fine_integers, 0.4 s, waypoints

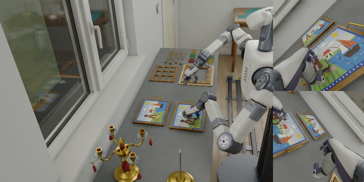R 423 -302 122, 0 0 -100, 95 31 0, 33, tips 15 14 109, 15 80 110, 7 44 74, -10 40 66, -21 39 59. L 424 -10 26, 1 0 -100, -97 25 -1, 25, tips 17 -20 107, 16 -74 108, 6 -45 63, -10 -43 56, -22 -42 50. Base. Camera 473 1370 1126, 17 -83 -53, -98 -15 -9
42333,-30246,12211,18422,25446,68,3287,1502,1381,10901,1535,7978,10964,668,4359,7376,-997,3997,6584,-2142,3925,5939,42392,-953,2567,-19234,24780,-104,2486,1729,-1959,10697,1626,-7382,10845,621,-4507,6269,-1022,-4309,5615,-2185,-4199,5047,0,0,0

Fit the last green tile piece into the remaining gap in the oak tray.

42298,-30517,12250,18742,25212,70,3328,1495,1363,10898,1494,7986,10962,667,4433,7328,-1001,3987,6577,-2113,3918,5895,42394,-950,2361,-19229,24779,-97,1004,1668,-3047,10368,1839,-6204,10355,624,-4427,6322,-1035,-4334,5606,-2148,-4198,5038,-2,-11,0
